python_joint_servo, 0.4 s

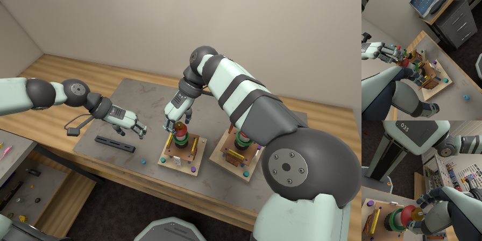R joints 127 0 45 65 4 -86 -114, 466 32 238, 0 0 -100, -82 57 0, 38, tips 12 14 105, 20 64 105, 5 65 105, -8 34 56. L joints 164 33 5 121 -6 -38 -81, 409 181 204, 0 0 -100, -21 98 0, 51, tips 13 -8 105, 20 -71 106, 5 -71 105, -8 -34 56. Torso joints 679. Base. Camera 219 -87 675, 50 23 -83, 32 -94 -7
right.servo_j([2.211, -0.003, 0.794, 1.130, 0.077, -1.496, -1.988])
right.gripper.move(0.038)
right.move_thumb(0.012, 0.014, 0.105)
right.move_index(0.020, 0.064, 0.105)
right.move_middle(0.005, 0.065, 0.105)
right.move_ring(-0.008, 0.034, 0.056)
left.servo_j([2.854, 0.570, 0.082, 2.106, -0.097, -0.668, -1.407])
left.gripper.move(0.051)
left.move_thumb(0.013, -0.008, 0.105)
left.move_index(0.020, -0.071, 0.106)
left.move_middle(0.005, -0.071, 0.105)
left.move_ring(-0.008, -0.034, 0.056)
torso.move(0.679)
base.move(0.000, 0.000, 0.000)

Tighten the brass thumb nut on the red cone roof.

right.servo_j([2.207, -0.007, 0.796, 1.124, 0.079, -1.494, -1.983])
right.gripper.move(0.025)
right.move_thumb(0.013, 0.021, 0.105)
right.move_index(0.020, 0.058, 0.105)
right.move_middle(0.005, 0.058, 0.105)
left.gripper.move(0.050)
left.move_index(0.020, -0.070, 0.106)
